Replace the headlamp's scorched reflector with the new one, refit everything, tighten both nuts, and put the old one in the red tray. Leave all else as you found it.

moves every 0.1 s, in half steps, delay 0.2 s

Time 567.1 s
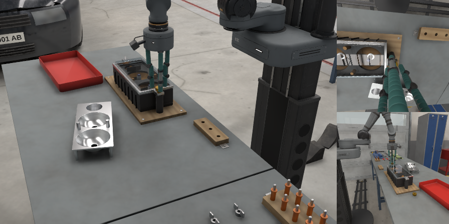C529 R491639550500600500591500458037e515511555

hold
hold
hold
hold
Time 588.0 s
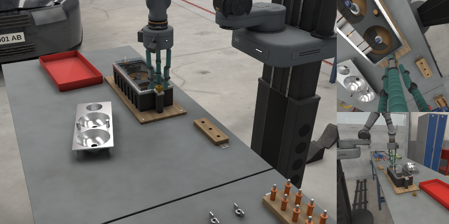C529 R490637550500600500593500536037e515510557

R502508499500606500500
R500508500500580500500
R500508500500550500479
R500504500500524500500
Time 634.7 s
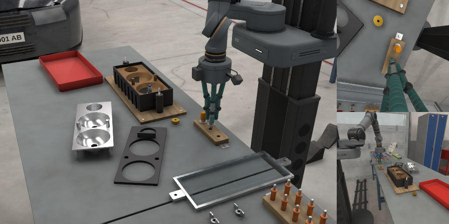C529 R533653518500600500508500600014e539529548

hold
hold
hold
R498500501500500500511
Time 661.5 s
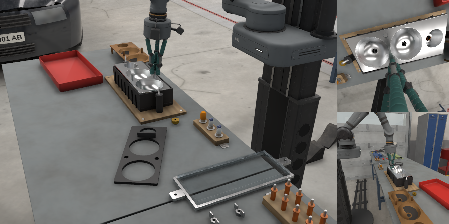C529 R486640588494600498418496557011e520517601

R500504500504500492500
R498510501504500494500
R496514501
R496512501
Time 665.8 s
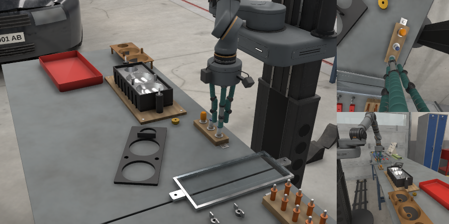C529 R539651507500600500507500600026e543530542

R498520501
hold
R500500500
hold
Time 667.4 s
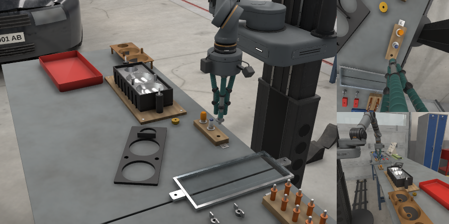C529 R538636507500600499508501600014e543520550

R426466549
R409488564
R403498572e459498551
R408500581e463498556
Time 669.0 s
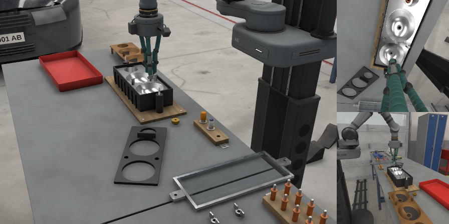C529 R481634570501600500508500600014e517516591

R502540499
R502526499
R502520499
R501512497501500502500
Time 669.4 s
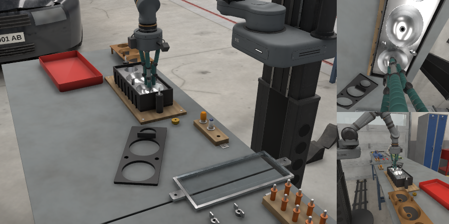C529 R481646571501600500508500600014e511524588

Re506506500
R500498500
hold
R500500500
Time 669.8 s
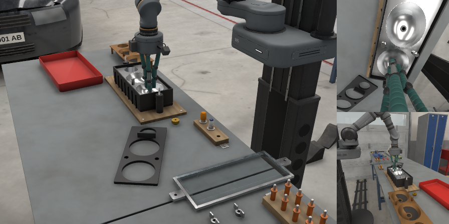C529 R481647570500600501508499600014e511525587

R500510500
R500518500
R500520500
R500520500
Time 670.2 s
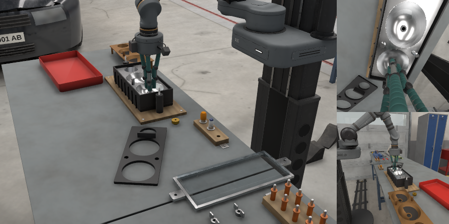C529 R481649570500600500508500600014e511526588

R500524500
R500526500
R500528500
R500526500
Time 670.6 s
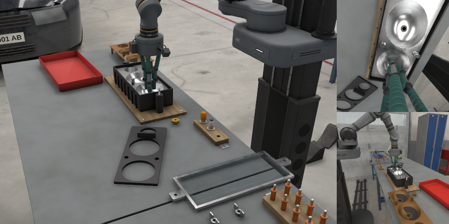C529 R481649570499600500508500600014e510527587

R500518500
R500508500
R500500500
R502494499
R502492499
hold
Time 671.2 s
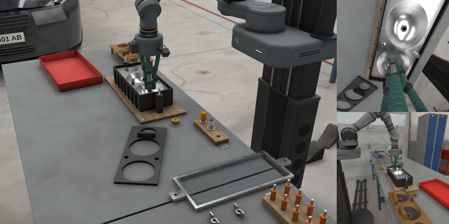C529 R481649570500600500508500600014e510527587

hold
R502492499500500500511
hold
hold
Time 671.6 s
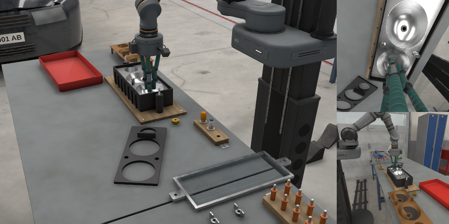C529 R481649570500600500508500600015e510526587

hold
hold
hold
hold
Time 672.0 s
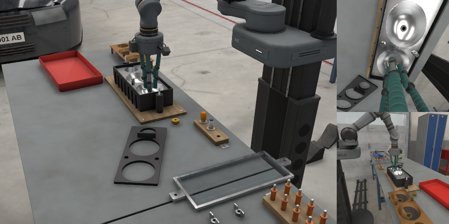C529 R481648570500600500508500600025e511526587

R500478500
R500452500
R506432493
R518430485
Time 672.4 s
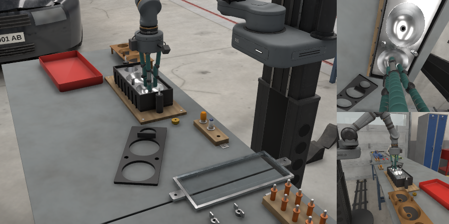C529 R481643570499600500508500600025e513523589

R539444462
R559466440
R577484425
R584496415499500498500
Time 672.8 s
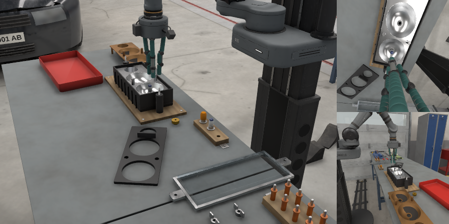C529 R489631563499600500508500600025e522514587

R588500414
R588502414e539500451
R588500414e539508451
R588500414e536506448
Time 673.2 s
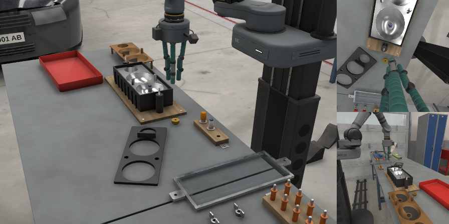C529 R507630544499600500508500600025e531513577

R588502414
R582506416
R570524429
R555546447
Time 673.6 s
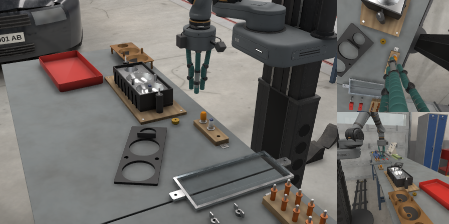C529 R525631526499600500508500600025e539514565

R531570469
R512582487
R501574497
R498556501
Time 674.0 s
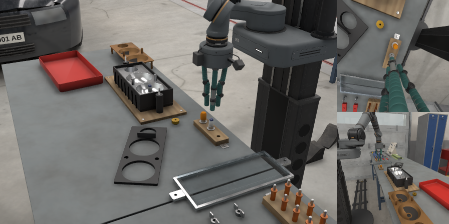C529 R534645518499600501508499600025e541523552

R498542501
R498534501499500498475
R498520501
hold
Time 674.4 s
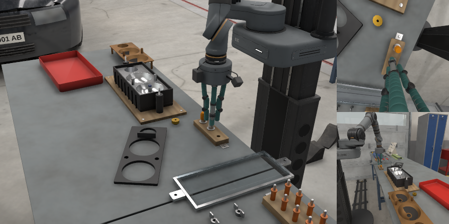C529 R534655518500600500508500600025e539530547

hold
hold
hold
hold
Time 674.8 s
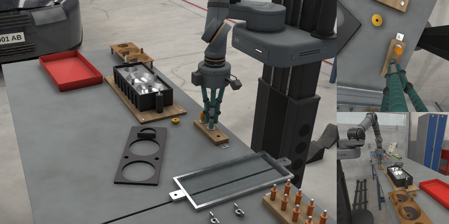C529 R533656518500600500508500600015e539531547

hold
hold
hold
R500478500
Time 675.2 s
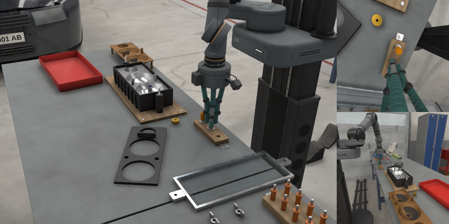C529 R533656518500600500508500600014e539531547

R500454500
R500428500
R499412503
R491404510
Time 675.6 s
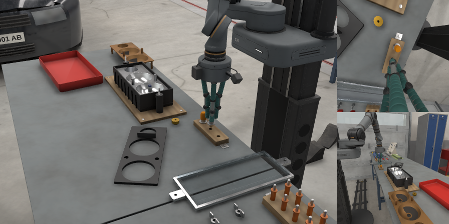C529 R533646518500600500508500600014e540524551

R480410520
R456436542
R433466561e478480562
R420488577e474494563
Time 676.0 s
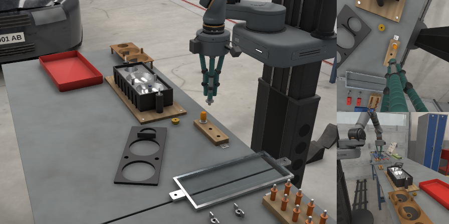C529 R530629521500600499508501600014e540515560

R414496583501500502500e470492556
R416500589e468490552
R419502592e471498554
R425500596e475500558
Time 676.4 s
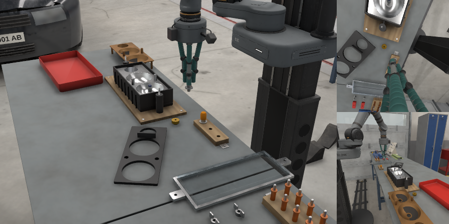C529 R511627540500600499508501600014e533511576

R429500601
R431500602
R431500600
R427500597
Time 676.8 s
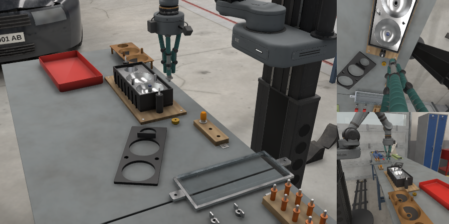C529 R497627559500600499508501600014e528511586

R425500596
R424500594
R426506589
R438524574
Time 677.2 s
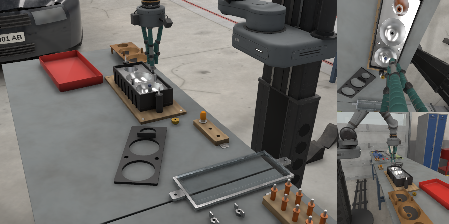C529 R480627583501600499508501600014e520513600

R454546553
R474566529
R491574510e466548500
R497560499
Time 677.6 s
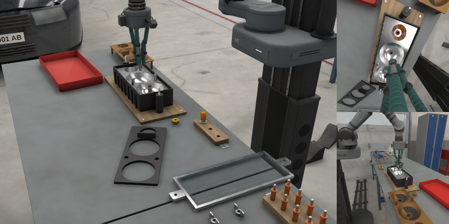C529 R470634595501600499508501600014e512518605

R499538498
R501526497
R501522497
hold
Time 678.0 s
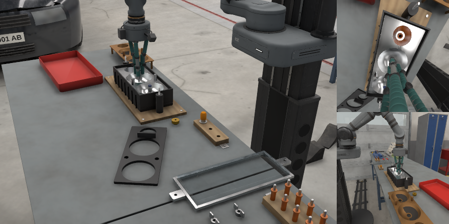C529 R469646596500600500508500600014e506527605

hold
R500500500
hold
R500502500
R500508500
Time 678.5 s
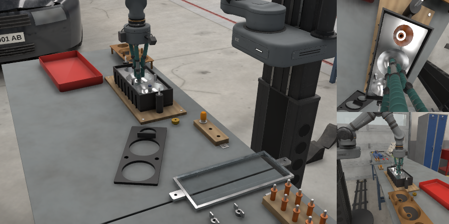C529 R469647596500600500508500600014e505528605

R500516500
R500518500
R500518500
R500522500
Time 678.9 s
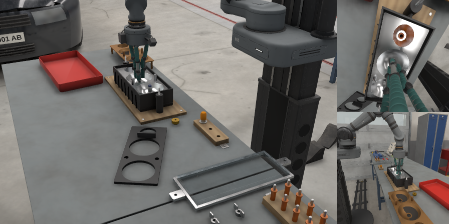C529 R469649596500600500508500600014e504529604

R500526500
hold
R500524500
R500516500
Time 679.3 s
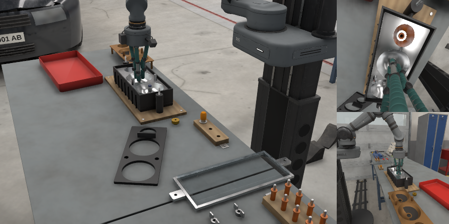C529 R469649595499600500508500600014e504529604

R500506500
R500498500
R500492500
hold
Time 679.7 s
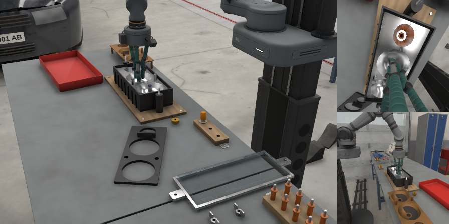C529 R469649595500600500508500600014e505529604

R500490500
hold
hold
R500490500500500500511
hold
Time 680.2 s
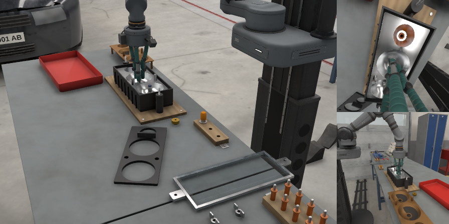C529 R469649595500600500508500600014e505529604

hold
hold
hold
hold
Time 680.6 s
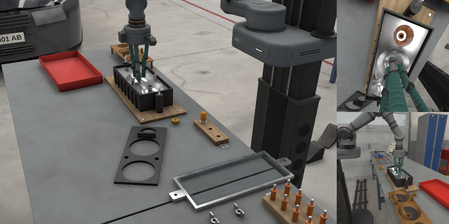C529 R469648595500600500508500600025e505528604

hold
hold
hold
R500478500
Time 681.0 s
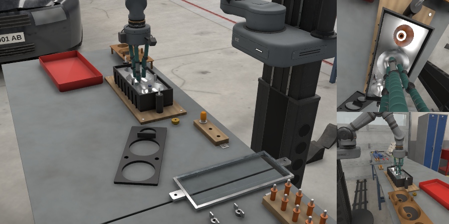C529 R469648595500600500508500600025e505528604

R502452499500500500504
R509434495
R515430484
R533444462
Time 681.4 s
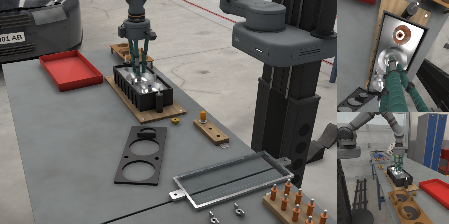C529 R470639595500600500508500600029e509522605

R554466437
R571484420
R579496413
R580500411e541490455
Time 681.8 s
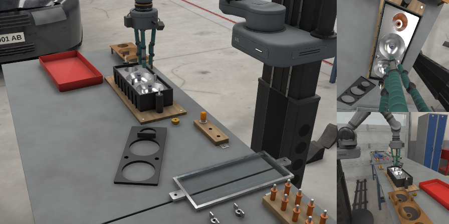C529 R480630583499600500508500600029e519514599

R580500411
R582500410
R581500408
R581502408
